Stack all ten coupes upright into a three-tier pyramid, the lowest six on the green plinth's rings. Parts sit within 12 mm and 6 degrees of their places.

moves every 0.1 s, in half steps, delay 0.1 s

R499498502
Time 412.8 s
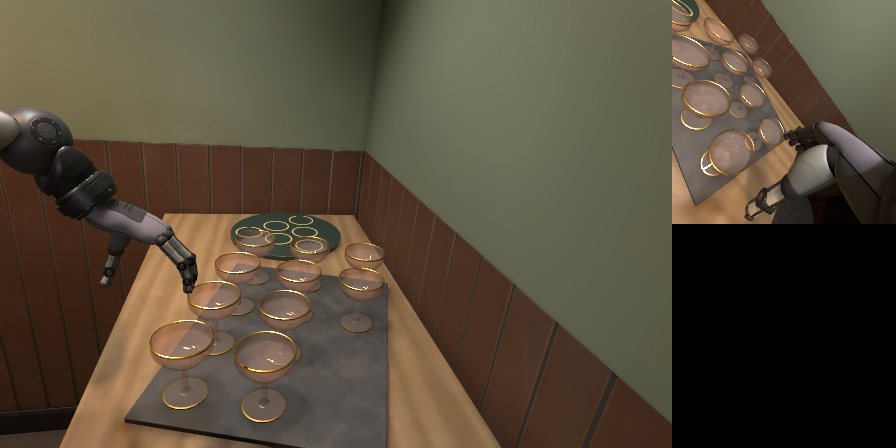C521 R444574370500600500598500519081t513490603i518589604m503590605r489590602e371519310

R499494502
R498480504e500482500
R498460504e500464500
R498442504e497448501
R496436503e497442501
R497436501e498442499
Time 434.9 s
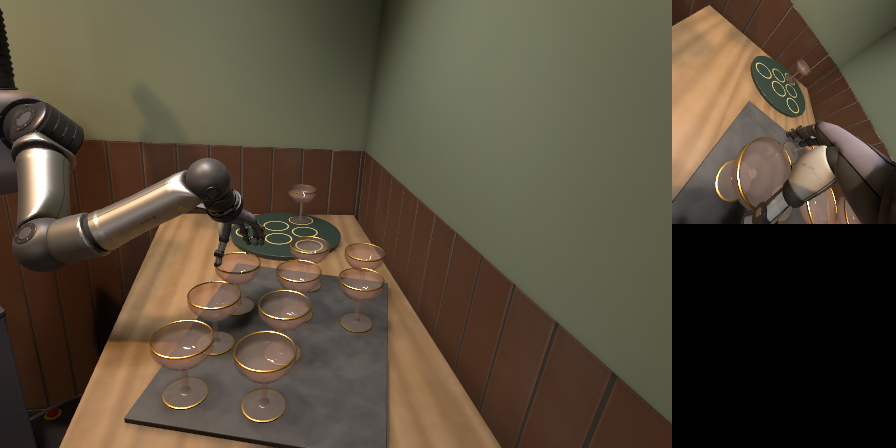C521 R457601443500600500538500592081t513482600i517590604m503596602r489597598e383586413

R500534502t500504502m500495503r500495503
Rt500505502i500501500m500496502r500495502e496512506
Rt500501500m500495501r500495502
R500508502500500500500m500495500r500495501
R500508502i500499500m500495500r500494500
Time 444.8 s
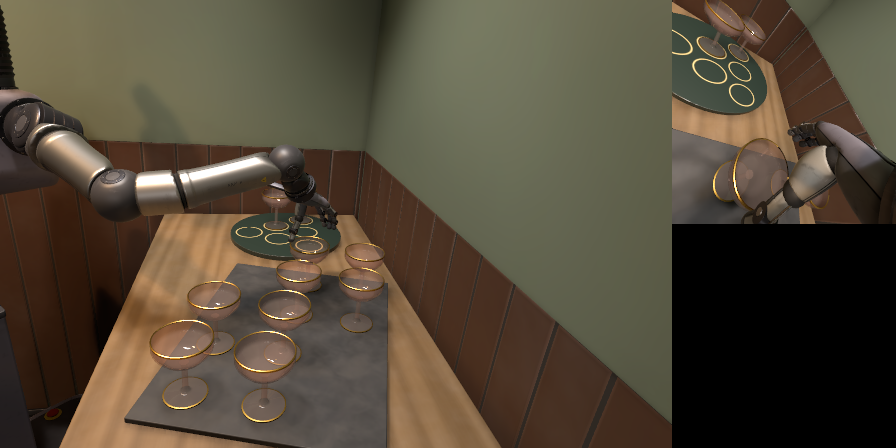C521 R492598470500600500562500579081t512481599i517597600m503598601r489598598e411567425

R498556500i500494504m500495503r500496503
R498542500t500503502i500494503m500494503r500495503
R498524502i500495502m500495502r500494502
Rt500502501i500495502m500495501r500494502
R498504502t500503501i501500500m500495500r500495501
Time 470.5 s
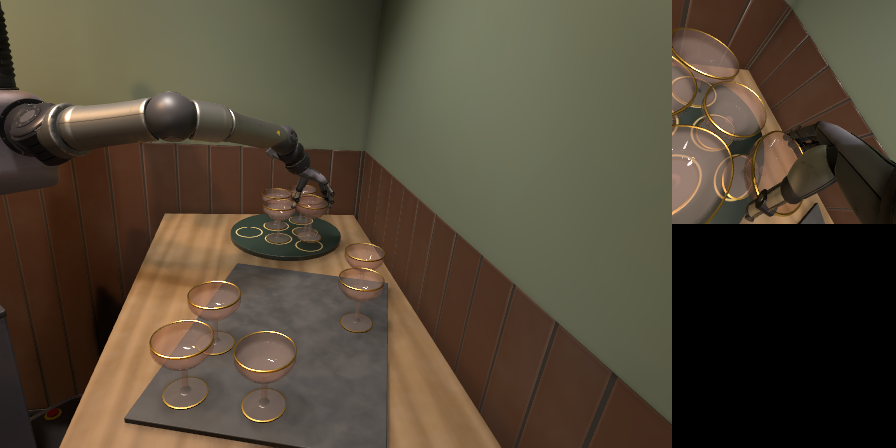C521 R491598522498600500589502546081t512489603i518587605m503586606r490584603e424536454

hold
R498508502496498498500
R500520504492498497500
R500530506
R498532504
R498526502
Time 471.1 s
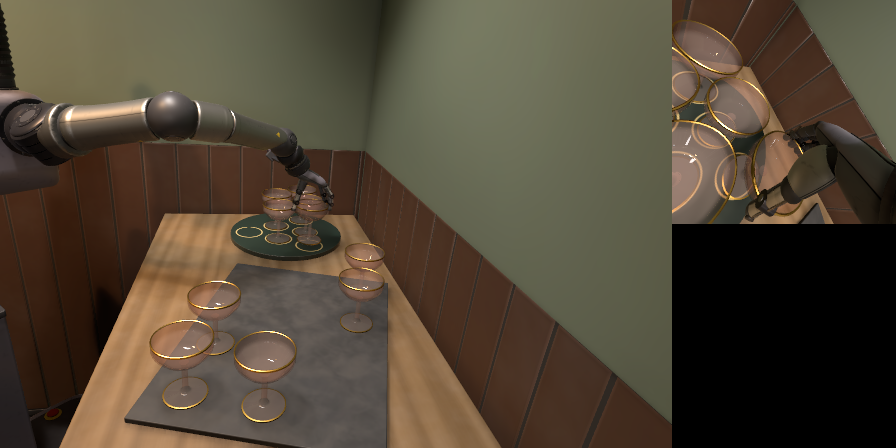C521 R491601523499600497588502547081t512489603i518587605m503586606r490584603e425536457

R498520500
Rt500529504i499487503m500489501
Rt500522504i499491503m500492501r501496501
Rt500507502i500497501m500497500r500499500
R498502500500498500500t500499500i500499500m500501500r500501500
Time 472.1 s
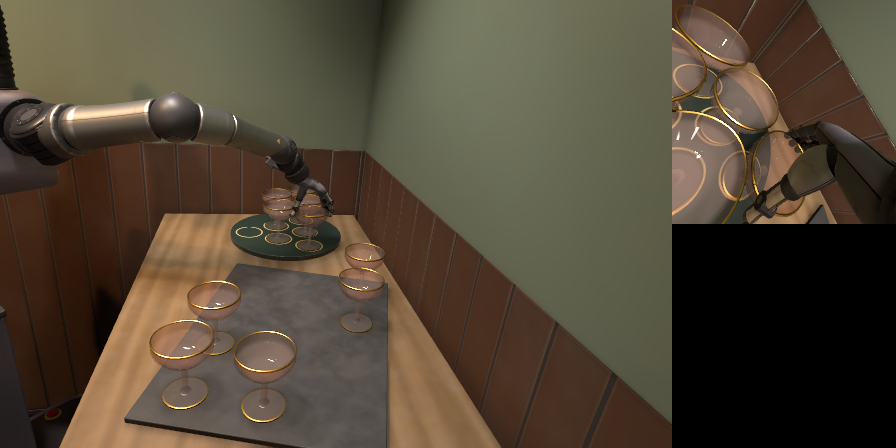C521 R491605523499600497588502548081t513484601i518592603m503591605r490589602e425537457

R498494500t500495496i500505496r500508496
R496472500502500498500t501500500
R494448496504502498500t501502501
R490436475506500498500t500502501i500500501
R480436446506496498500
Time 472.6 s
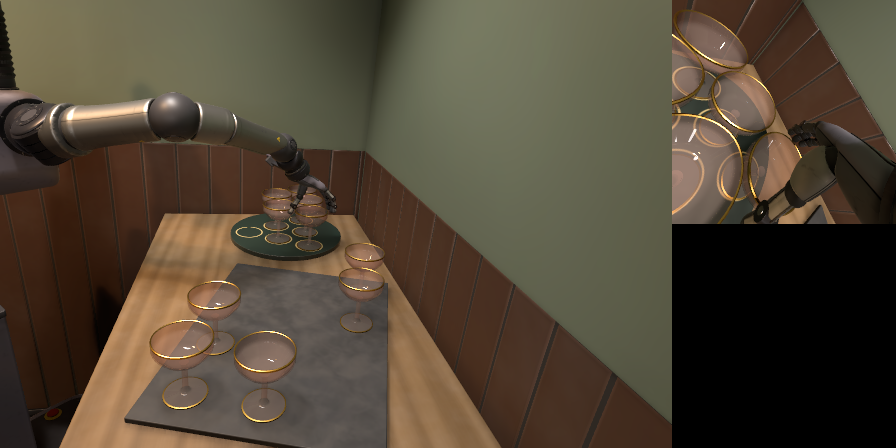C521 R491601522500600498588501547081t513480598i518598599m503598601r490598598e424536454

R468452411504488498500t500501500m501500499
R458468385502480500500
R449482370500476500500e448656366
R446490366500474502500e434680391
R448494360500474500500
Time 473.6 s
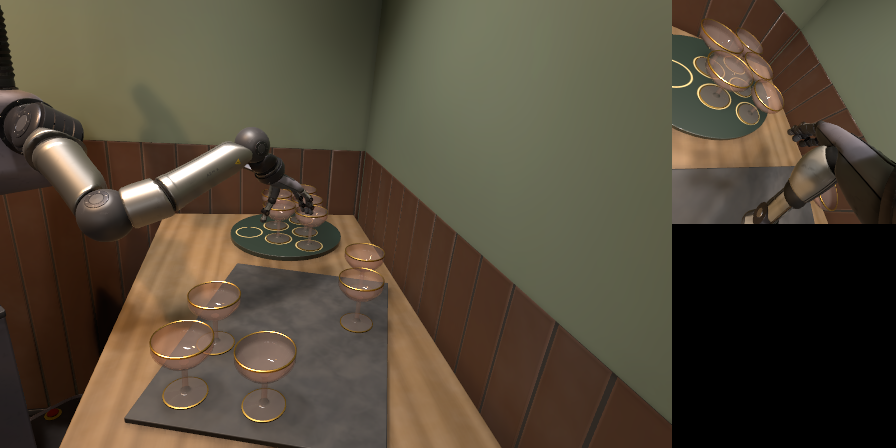C521 R475592476500600501572499569081t513481598i518598600m504598600r490598598e401579420

R449500352498474500500e438546477
R447500352498474502500e445530478
R447502352498474502500e451520478
R449502352498474502500
R449504354498474500500e454488467
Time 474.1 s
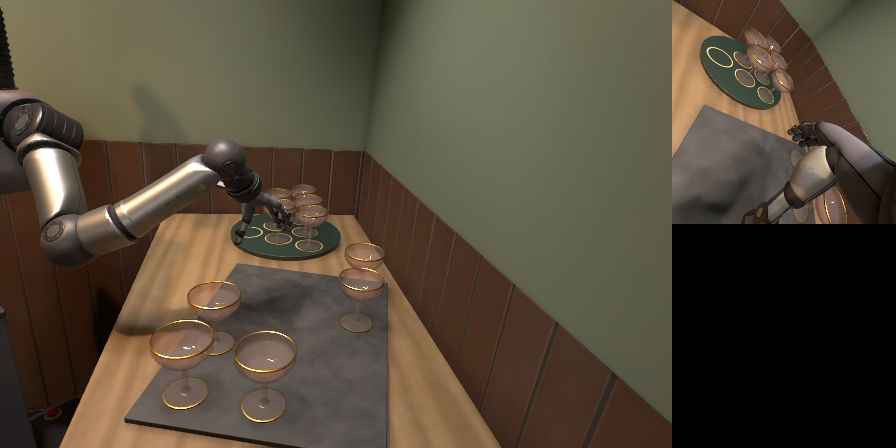C521 R465592447500600501559499581081t513481598i518598600m504598600r490598598e390586416

R449504354498474500500e453468456
R450506358498476500500e453458454
R454508366498480500500e455450455
R462510393e464460465
R472514422
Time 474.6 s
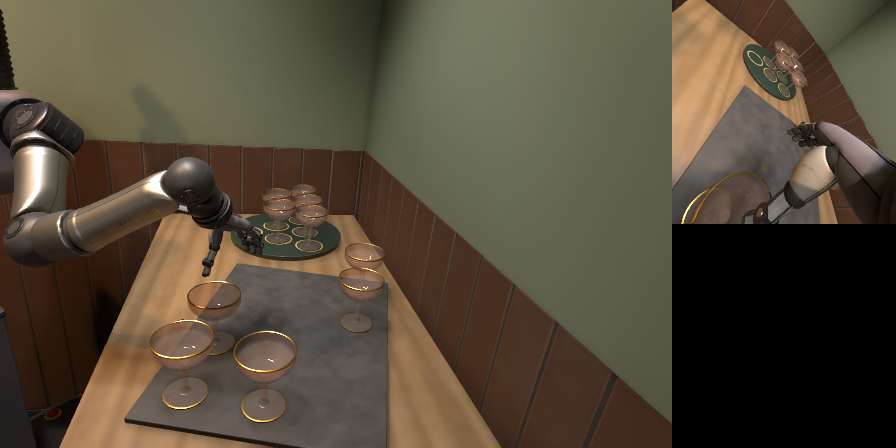C521 R456594419500600500546499589081t513481598i518598600m504598600r490598598e381580408

R483510455
R492506479
hold
hold
hold
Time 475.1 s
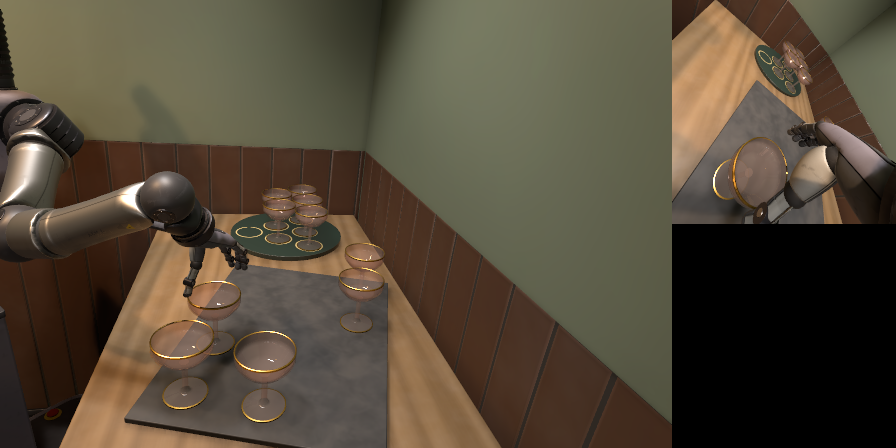C521 R453596411500600500544500590081t513481598i518598600m504598600r490598598e379578407

hold
hold
R502500504
R502500506
hold
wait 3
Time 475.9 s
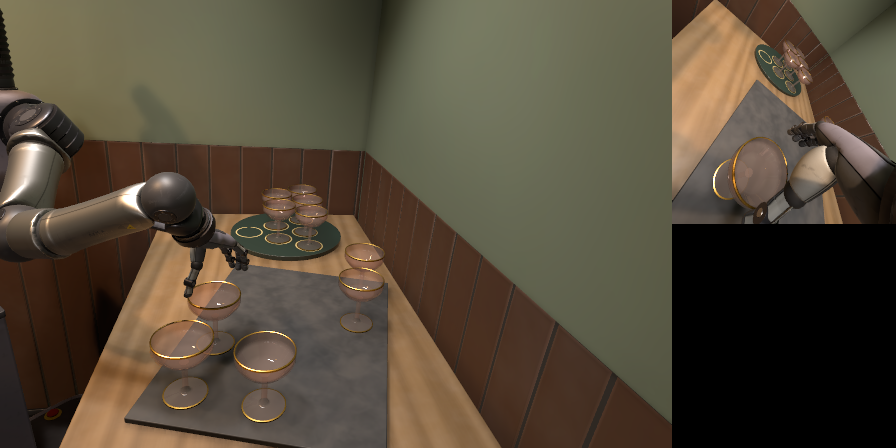C521 R453596411500600500544500590081t513481598i518598600m504598600r490598598e379578407

R500518504
R500538504t500503502i500493504m500497503r500495503
R498554504t500504503i500492504m500496503r500494503
R498554502i500491504m500496503r500494503
R498540502t500503502i500493503m500494503r500495503
Rt500506503m500495503r500495502
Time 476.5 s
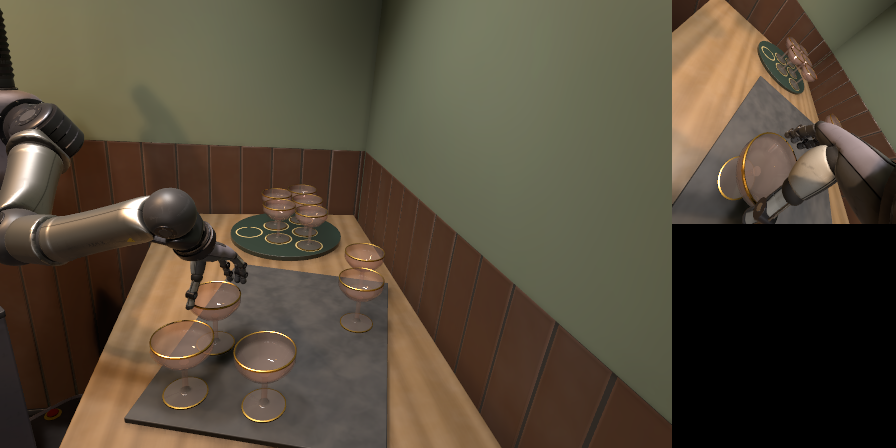C521 R453604412500600500544500590081t512484601i518590604m504594603r490593601e377581407

R500510502t500507503i500502500m500495502r500495501
R500506502t500502501m500495500r500495500
Rm500495500r500495500
Rm500495500r500495500
R500506502t501509503i500495501m500499500r500497500
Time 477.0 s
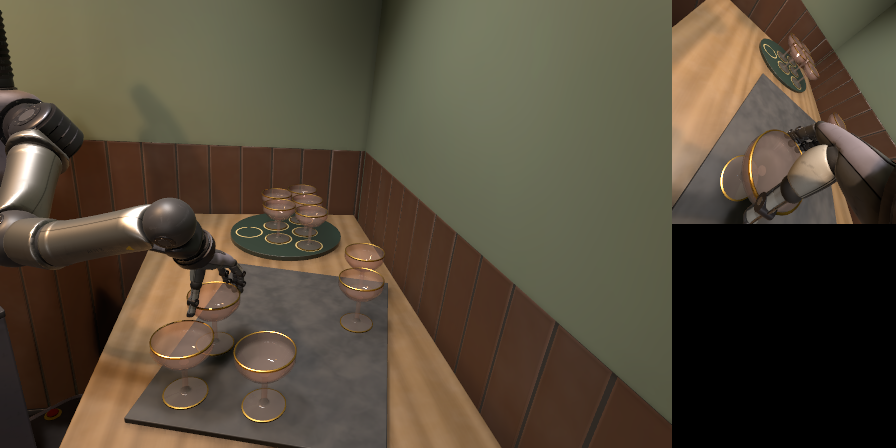C521 R453605412500600500544500590081t512484601i518591603m504587605r490585602e377581407

R500504502t501521505i499489503m500496500
Rt501532506i499484504m500493501
Rt501536505i499482504m500491501
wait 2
R495488514e500506502
R488472529500498502500e494506502
R473462566500494500500e484514503
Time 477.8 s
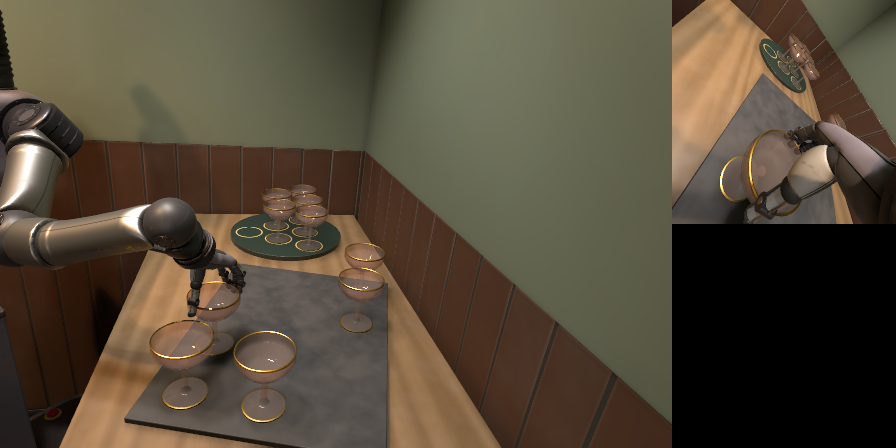C521 R453605412500600500544500590081t512487602i518589604m504585606r490583602e377582407

R458462601500490500500t501533504m500491500r500495501e474518502
R448466629500484500500e474522504
R445474642500478502500e481522507
R449482651500474502500e495518510
R454486655500472502500e507514511
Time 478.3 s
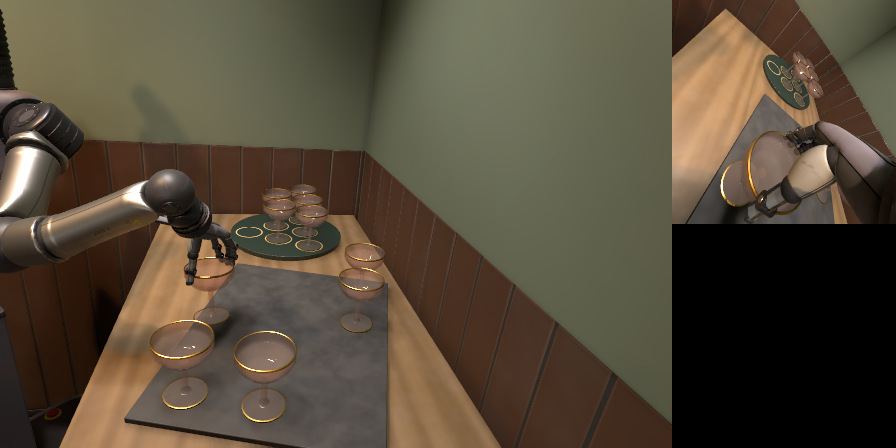C521 R445599432500600499536501593081t512488603i518588604m504586606r490582603e372585408

R460488658500472500500e521508510
R464490658500472500500e535502511
R470490660500472500500e551494512
R476492661500470502500e567484515
R482492661500470502500e583474520
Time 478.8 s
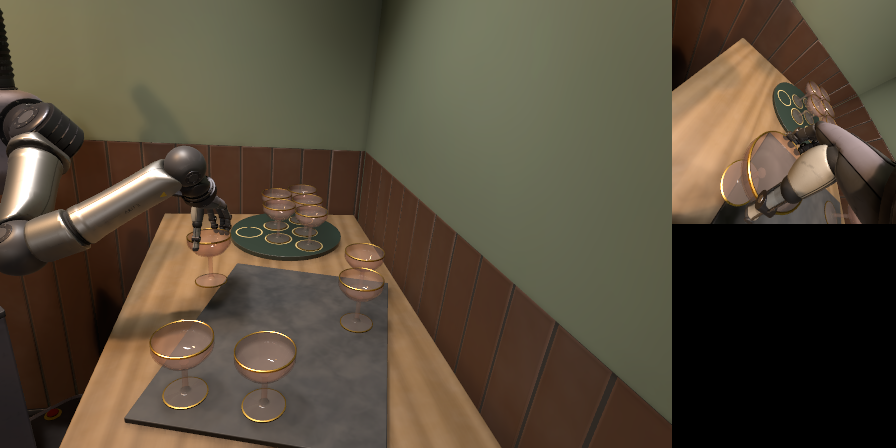C521 R438597462500600499518501598081t512488603i518588604m504586606r490582603e379585410

R488494662502470500500e594464527
R494494660500472500500e604452534
R500496660500472500500
R506496661500472500500
R512496661500472500500
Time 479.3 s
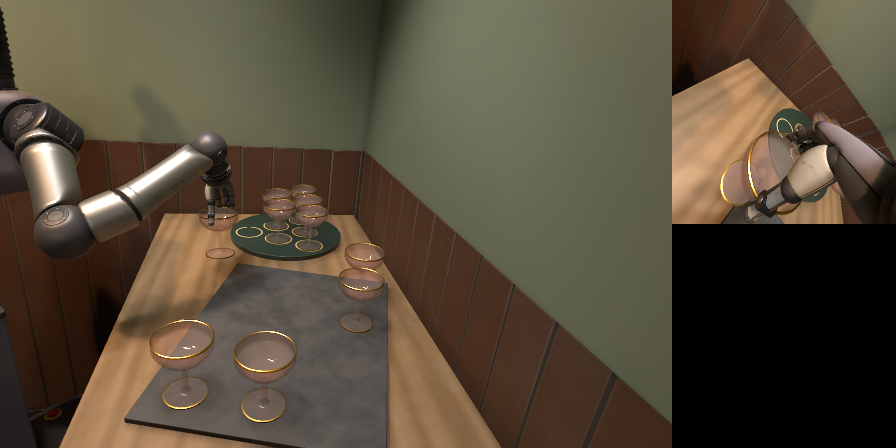C521 R437596493499600498498502600081t512488603i518588604m504586606r490582603e400575417

R520498660500472500500
R527498656500474498500
R533498651500478498500
R536498643502482498500
R531502621502488498500
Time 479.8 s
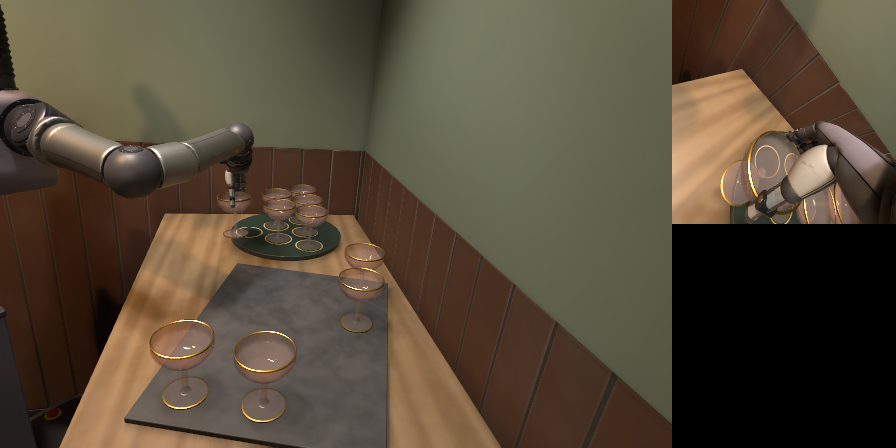C521 R441596523499600498480502598081t512488603i518588604m504586606r490582603e420547437

R525508592t500532504m500490500
R516508557
hold
hold
hold
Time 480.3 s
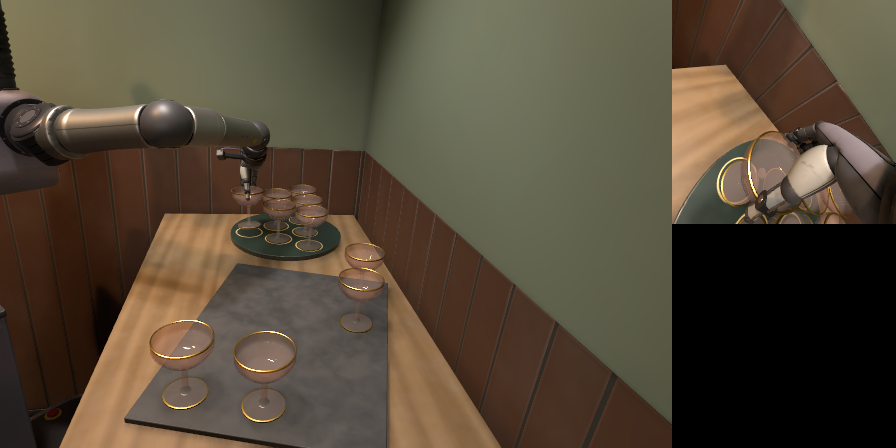C521 R445598537499600498476501597081t512488603i518588604m503586606r490582603e424539450

hold
hold
R498498502
R498504502502500502500
R498514504503500508500
R500524504503500510500
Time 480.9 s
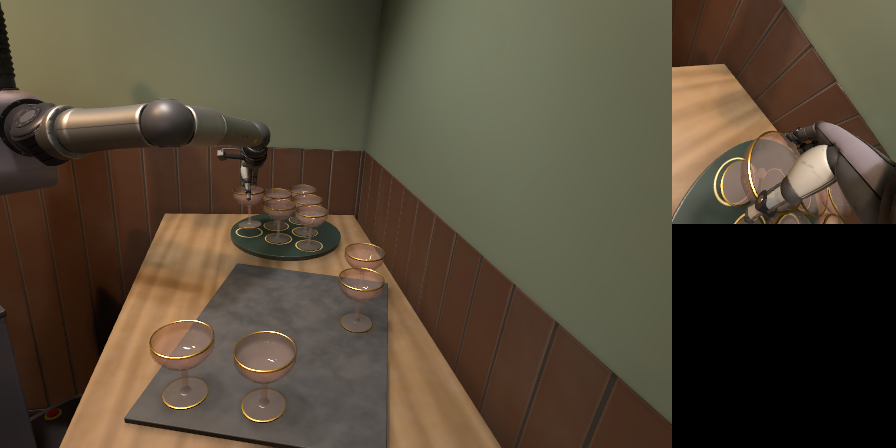C521 R445598538499600499476501597081t512488603i518588605m503586606r490582603e424539450

R500528504
R498528502
R498522500
R496514500
hold
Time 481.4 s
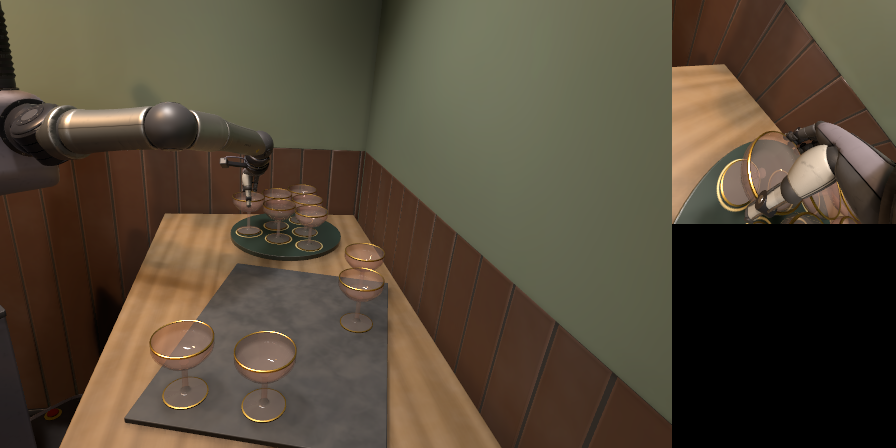C521 R445603538494600500476498597081t512488603i518588605m503586606r490582603e425540452

hold
R498504500500500500500
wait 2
Rt499532504i500486503
R498498502
hold
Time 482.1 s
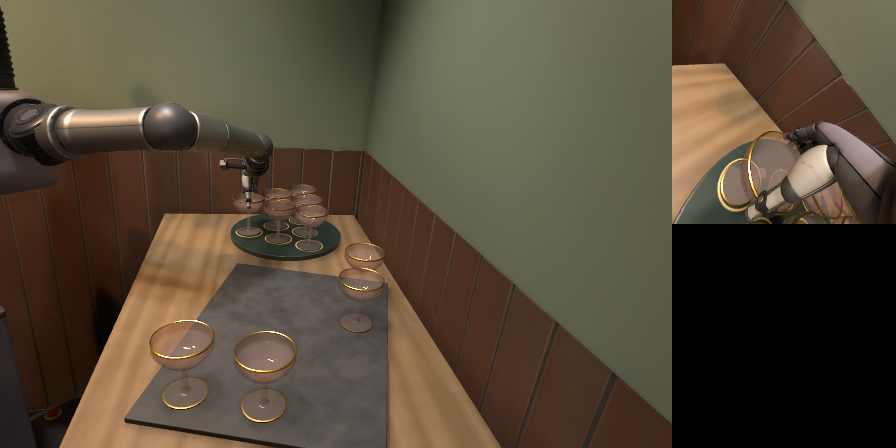C521 R445604538495600501476498597081t511488603i518588604m503585606r490582603e425541452

hold
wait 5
R498502500500502500500t500522505i499490503m500493501r501497500
R498504500t500506502i500497501m500498500r500499500
Rt500499500i500501500m500501500r500501500
R498504500500502500500t500499499i500503499m500503500r500503500
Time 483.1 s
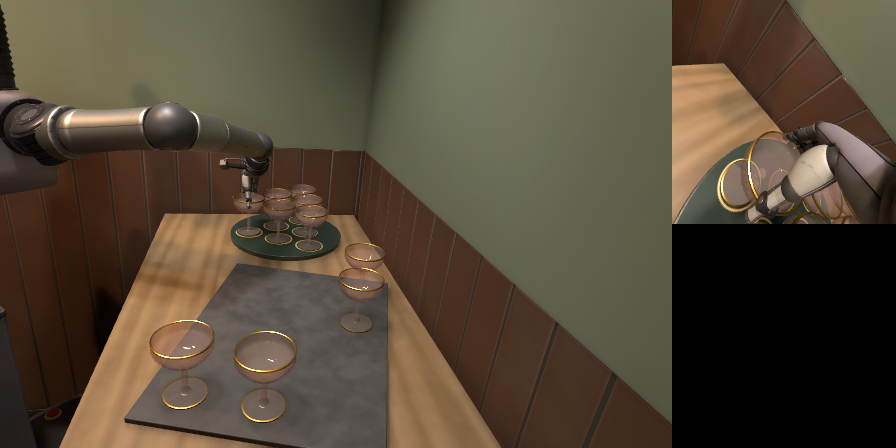C521 R445604538494600501477498597081t511485602i518588605m503586606r490582602e425541452

Rt500499499i500504499m500504500r500504500
Rt500497498i500506497m500506498r500506500
Rt500494496i500509494m500510495r500514495
R498496502500500498500i500510493
R496474502498498494500t500496497i500508495
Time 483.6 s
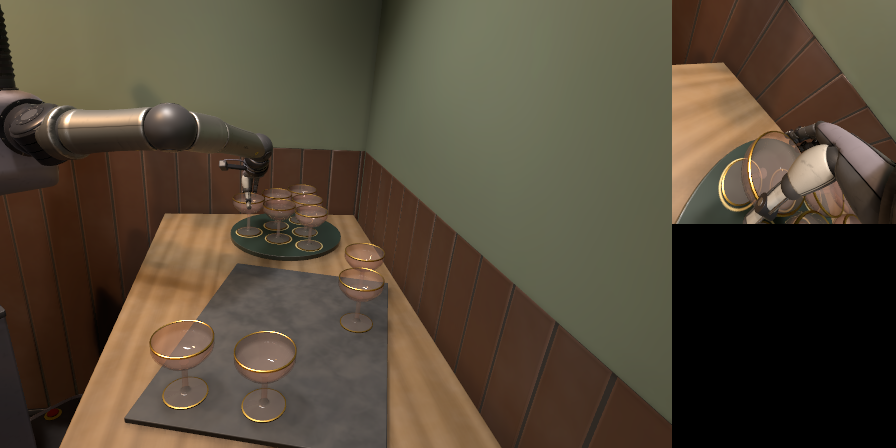C521 R445604538494600501478498597081t511479598i518594602m503595603r490593601e425541452

R496448496499498490500t502501501i500502498
R498434470499502490500i500499500
R499438436499506492500t502503502
R500454398498514496500t501502501
R499470372500522498500
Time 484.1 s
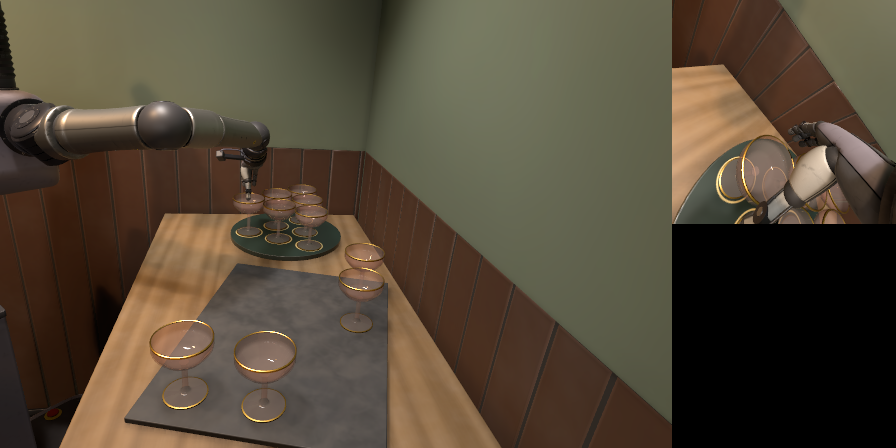C521 R445595533500600500479500598081t513480599i518598599m503598601r490598598e421542441

R500482358500528500500
R501490352500530500500e421666402
R501494350498532500500e411652423
R503496344498534500500
R504498340498536500500
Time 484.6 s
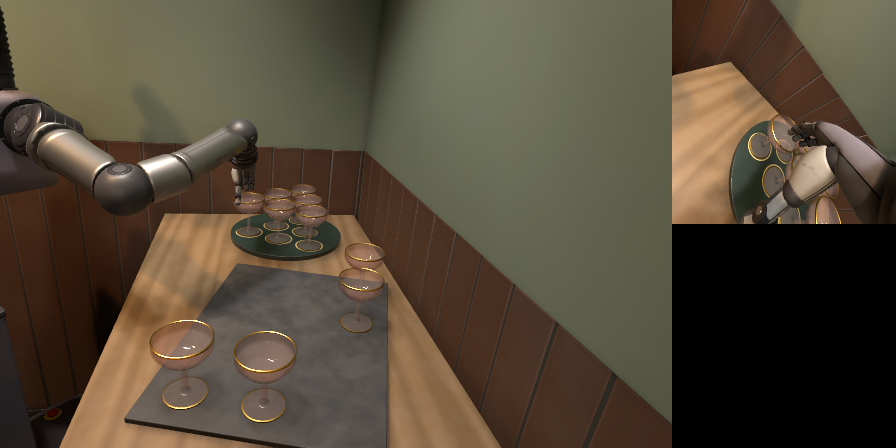C521 R446592505500600501496499600081t513481599i518598599m503598601r490598598e407572422

R504498338498536500500
R502498338496534500500e412566465
R502498340496534500500e418552472
R502498342498534502500e426542476
R502500342498534502500e426520468
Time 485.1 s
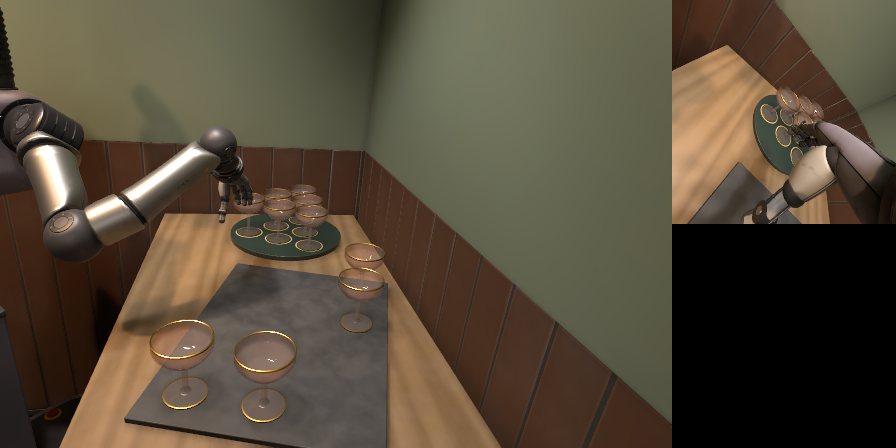C521 R447591474501600501520499598081t513481599i518598599m503598601r490598598e390585416

R502500342498532502500e430502465
R504498342498532500500
R504498342498532500500
R504498344498534500500
R504500344498534500500e465494485
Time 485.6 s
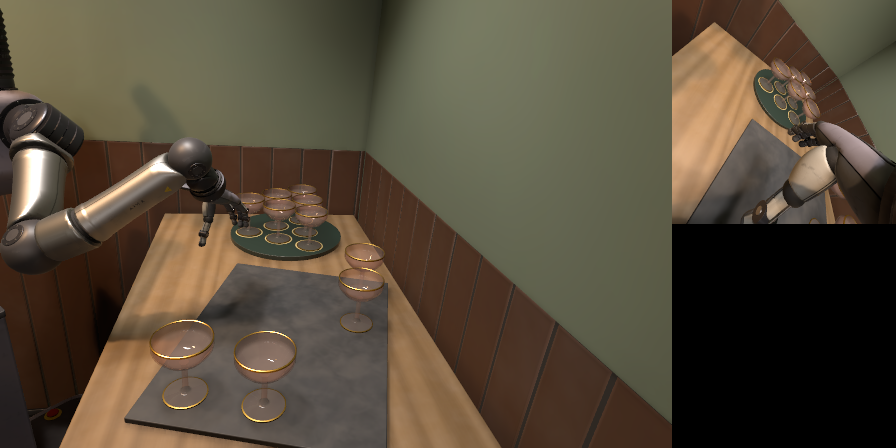C521 R448592444500600501541499591081t513481599i518598599m503598601r490598598e378586410

R503500346498534500500e473490486
R501502346498532500500e481486487
R501502346498532500500e489480485
R501504346498532500500e495474486
R503506348498532500500e503466484
